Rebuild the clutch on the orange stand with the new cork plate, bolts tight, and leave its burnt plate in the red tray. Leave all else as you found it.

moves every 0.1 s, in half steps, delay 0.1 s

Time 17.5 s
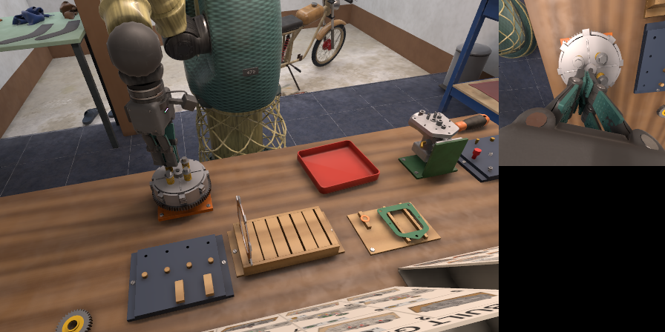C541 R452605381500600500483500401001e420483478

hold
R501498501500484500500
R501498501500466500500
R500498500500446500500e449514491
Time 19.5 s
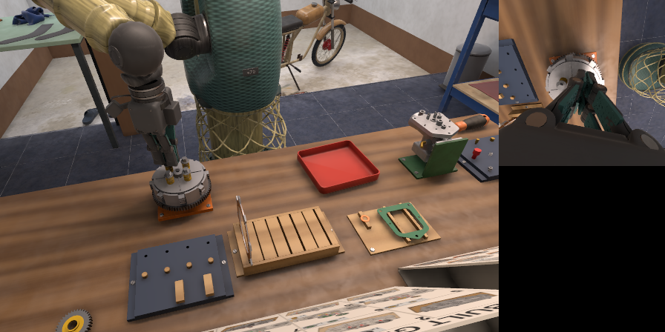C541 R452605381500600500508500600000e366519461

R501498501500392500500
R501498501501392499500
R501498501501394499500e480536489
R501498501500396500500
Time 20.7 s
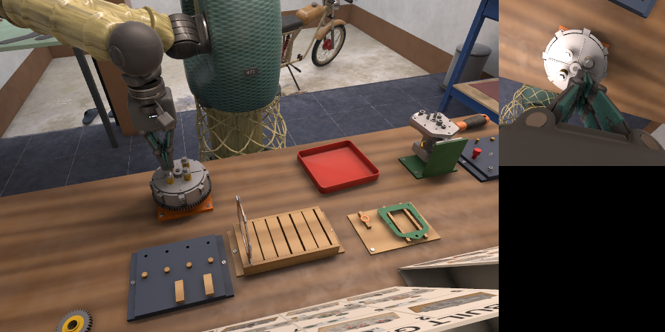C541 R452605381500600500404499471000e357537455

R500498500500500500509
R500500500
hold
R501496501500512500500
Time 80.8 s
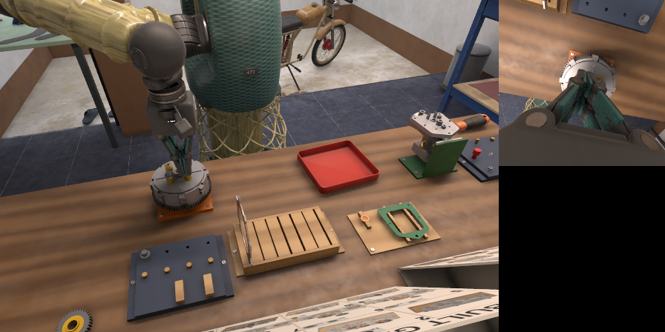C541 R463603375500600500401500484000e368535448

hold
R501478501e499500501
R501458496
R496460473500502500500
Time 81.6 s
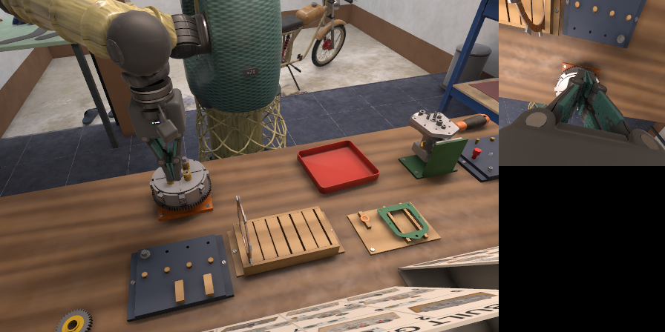C541 R461597360500600501401500487000e373534445

R480528395497508500500
R486554421497506500500
R490578448
R496582476
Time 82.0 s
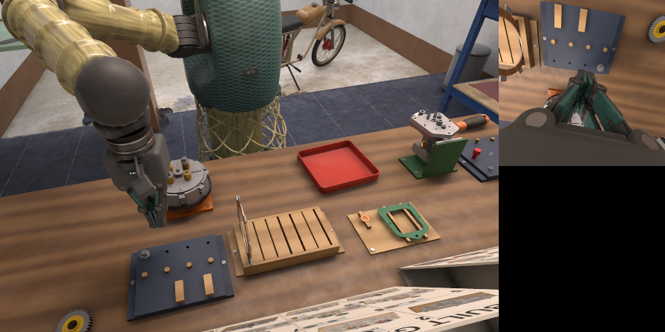C541 R457606341500600501400500492000e382540436

R500566494497502500500e493528490
R500538503
R500516503
R501502501
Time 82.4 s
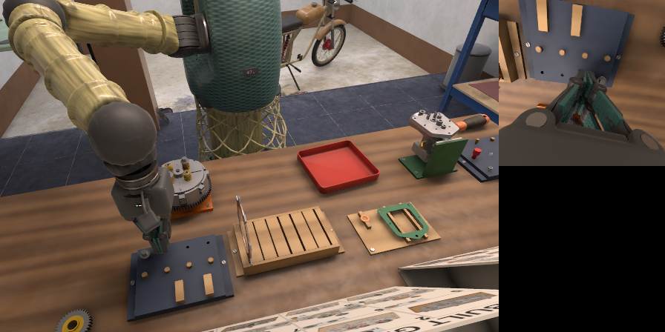C541 R456618339500600500400500493000e382546433

hold
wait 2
R500508500
R500518500
R500526500
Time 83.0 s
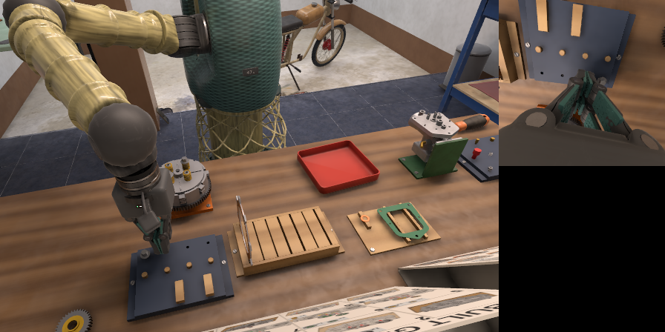C541 R456619339500600500400500493000e382547433

R501524501
R501514501
R501504501
hold
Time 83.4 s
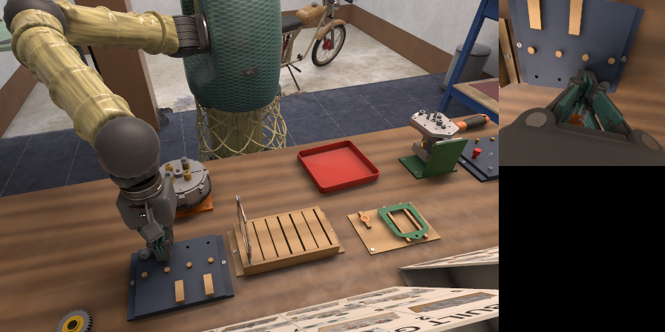C541 R456624339500600500400500493000e382548433

hold
R501500501500500500512
hold
hold
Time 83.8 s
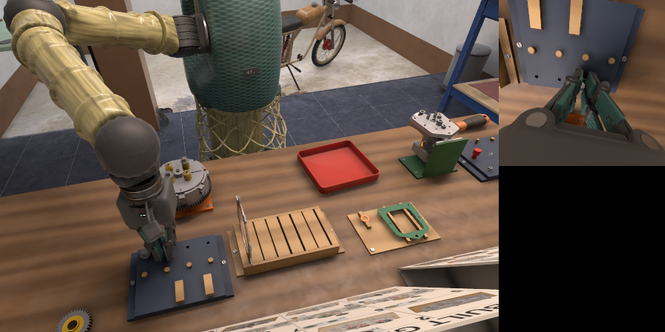C541 R456624339500600500400500493017e382548433

hold
R500482500
R500450500
R501422501e504474510
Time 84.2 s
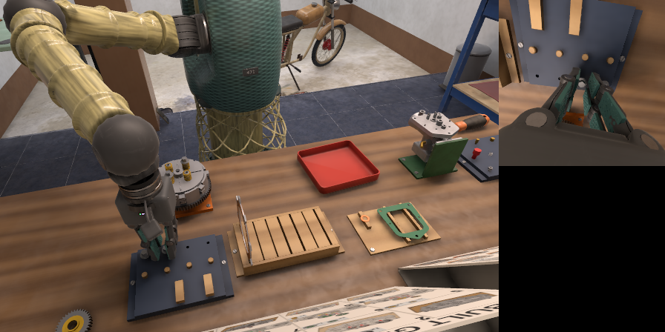C541 R456621339500600500400500493018e382548433

R501410504500504500500e506470511
R501424510501528501510e506468514
R500450517501564501500e501466516
R500470523501590501500e497466520
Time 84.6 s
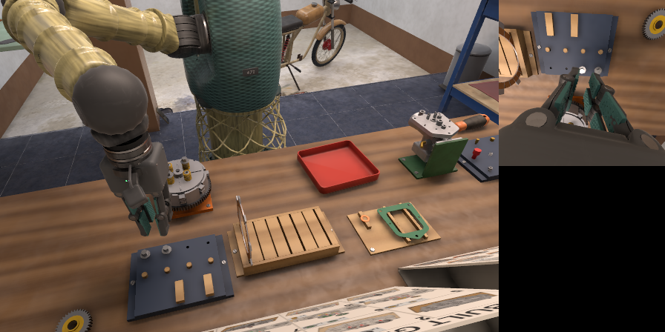C541 R456605340500600500400500509026e383541436

R500482525500600500500e496466521
R500492528500602500500e496468521
R500494528501602501500e497468520
R500494525501602501500e500468520
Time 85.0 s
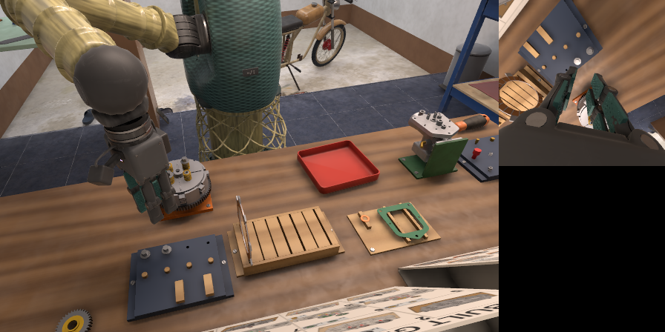C541 R456601346500600500433500574028e382534440

R500494525501602501500e501466521
R499494527500602500500e501464524
R500492528500602500500e506460525
R500492528500602500500e508460525
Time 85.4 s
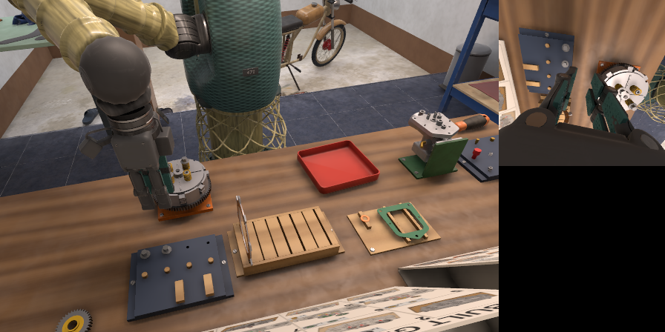C541 R455600351500600500503500600028e382526445

R501494527501604501500e511458525
R500494528501604501500e514458525
R500494528501606501500e518454530
R500492528500606500500e523452531
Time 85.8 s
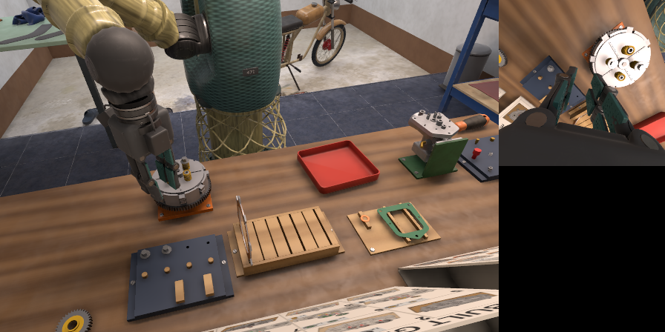C541 R455599357500600500573500569028e384517451

R500492528500608500500e527450533
R500494528501610501500e534448534
R500494528501612501500e540446537
R499492530500612500500e545444540
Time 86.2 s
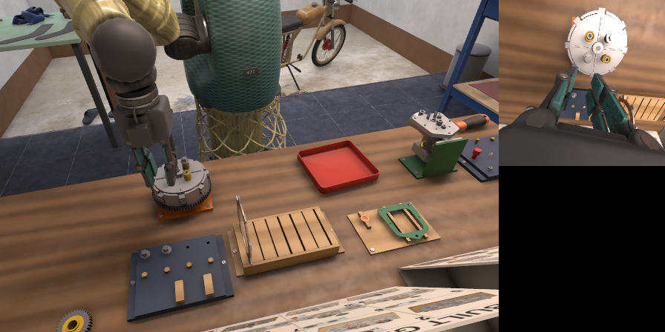C541 R455598363500600500600500493028e390506458

R499492530500610500500e552444541
R500492531500612500500e561446541
R501496527501606501500e561452538
R499504524501592501500
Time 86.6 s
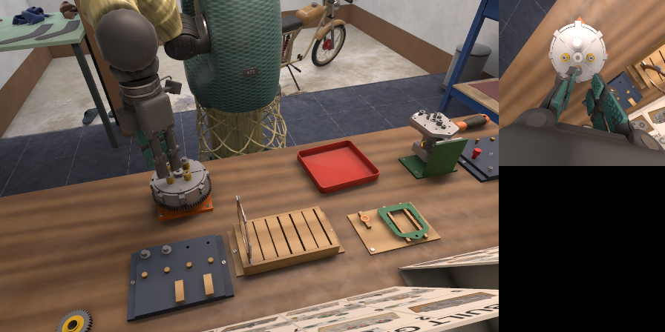C541 R455597370500600500562500421028e401494467

R500510517500568500500
R500508508500534500500
R500504503
hold
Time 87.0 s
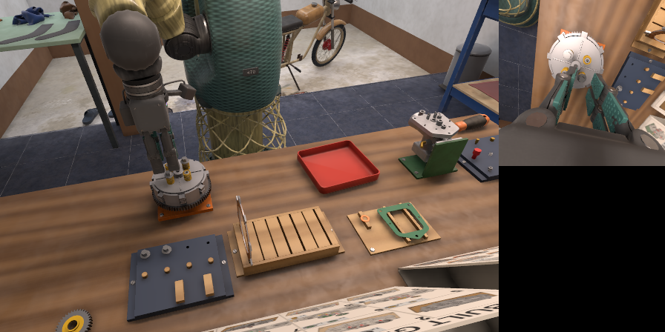C541 R455599373500600500525500403028e411488472

hold
hold
hold
R499512499500500500487
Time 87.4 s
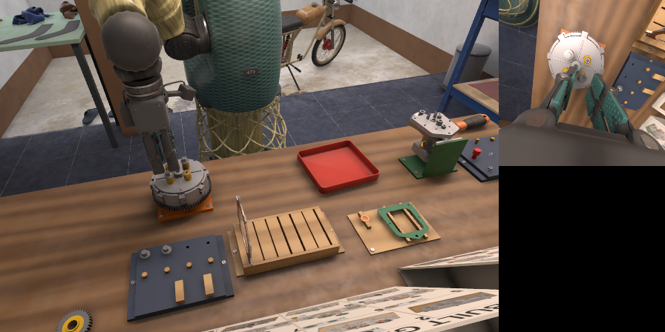C541 R455599373500600500525500403028e411488472

R499524499
R500530500
R500526500e496508490
R501514501
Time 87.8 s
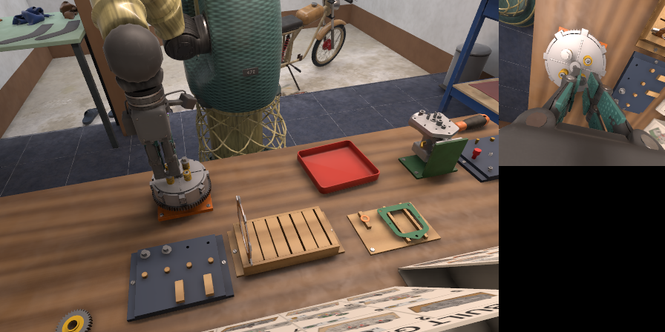C541 R454604372500600500525500403015e412489470

hold
hold
R500498500500500500485
hold
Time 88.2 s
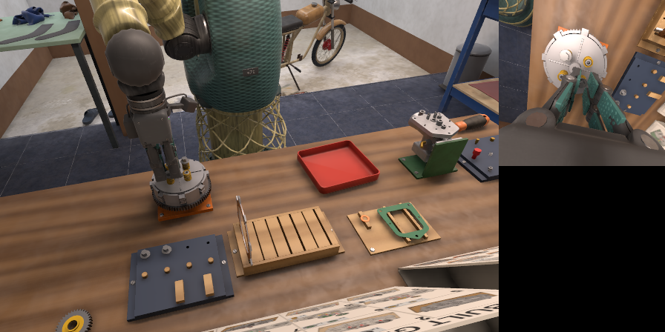C541 R454605373500600500525500403015e411490469

hold
hold
hold
hold
R500500500500484500500
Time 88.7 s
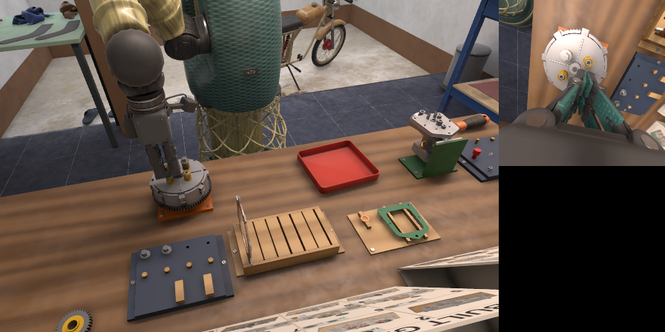C541 R454605372500600500525500403001e411490469

R500500500500466500500
R500500500500448500500
R500500500500430500500e443526486
R500500500499410499500
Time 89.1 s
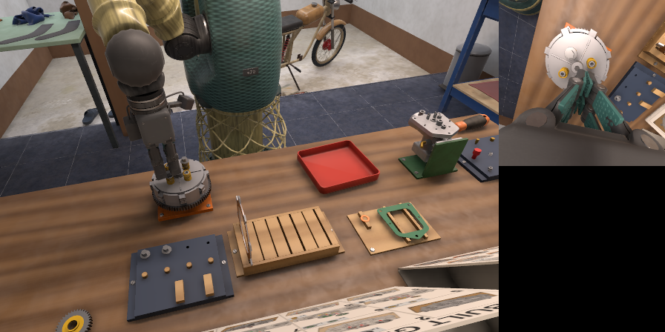C541 R454605372500600500547500412001e407492468

R500500500500396497500
R500500500501390499500e425548479
R500500500500388500500
R500500500500390497500e434552479
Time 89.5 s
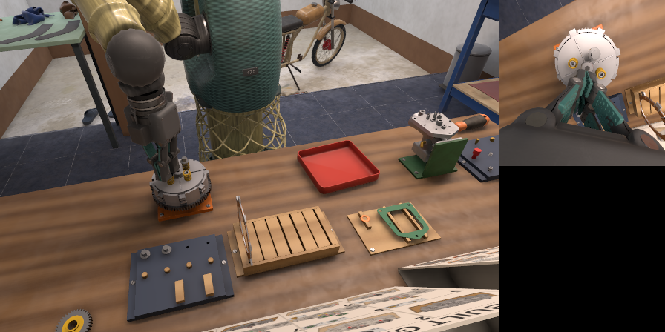C541 R455605372499600500594501467000e392500464

R500500500500390497500
R500500500500388500500e446552480
R501500501500388500500
R501500501500388500500e458548480
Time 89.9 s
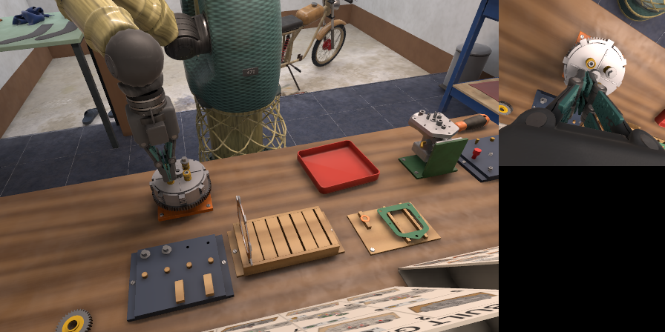C541 R454605372500600500588500548000e380511460

R501500501500388497500
R501500501500388497500
R501500501500390500500e472544486
R503500500500392500500
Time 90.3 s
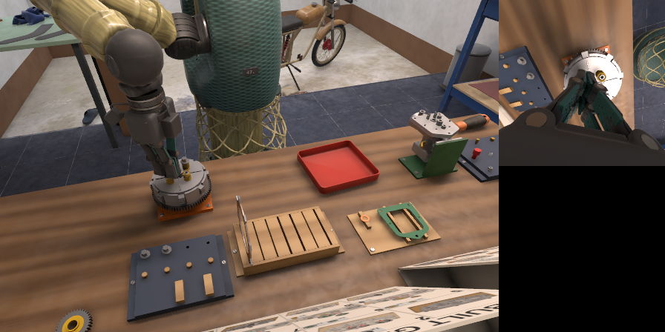C541 R454605372500600500523500597000e371520456

R501500501501392499500
R501500501500394497500e477536489
R501500501499394499500
R501500501501394499500e482536487
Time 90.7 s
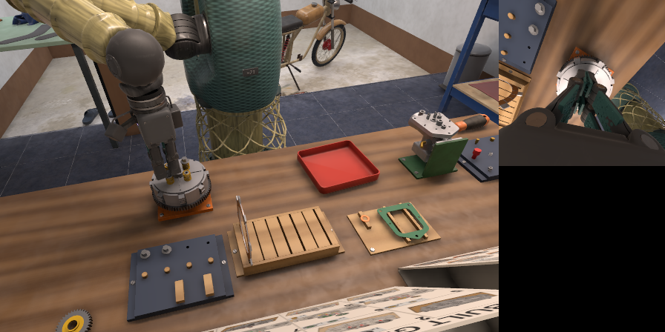C541 R454605372500600500445500583000e367528453

R501500501501394499500
R501500501501404499500
R501500501500418500500e490524493
R501500501500436500500
